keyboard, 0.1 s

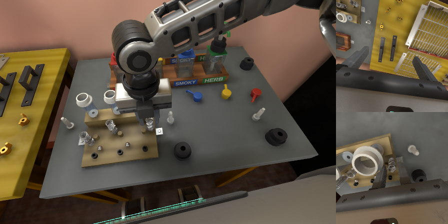R -50 348 210, 0 100 0, 99 0 14, 28. L -439 103 220, 0 100 0, -98 0 -20, 110. Base. Head -11 56. Camera 1209, 0 83 56, 100 0 0

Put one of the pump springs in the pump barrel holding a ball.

R> x14
